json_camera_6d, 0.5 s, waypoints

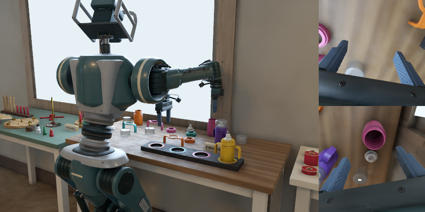R 315 15 1570, 0 98 20, 23 -19 95, 82. L 27 91 1546, 1 98 20, -53 18 -83, 82. Base. Camera 483, 0 -98 -19
{"right": {"position": [0.315, 0.015, 1.570], "rotation": [-0.972, -0.045, 0.230, 0.234, -0.193, 0.953], "gripper": 0.082}, "left": {"position": [0.027, 0.091, 1.546], "rotation": [0.851, 0.095, -0.517, -0.526, 0.175, -0.832], "gripper": 0.082}, "base": [0.000, 0.000, 0.000]}

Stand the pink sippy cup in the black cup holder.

{"right": {"position": [0.316, 0.016, 1.570], "rotation": [-0.972, -0.046, 0.230, 0.234, -0.193, 0.953], "gripper": 0.082}, "left": {"position": [0.027, 0.091, 1.546], "rotation": [0.851, 0.096, -0.517, -0.526, 0.175, -0.832], "gripper": 0.082}, "base": [0.008, 0.014, 0.000]}
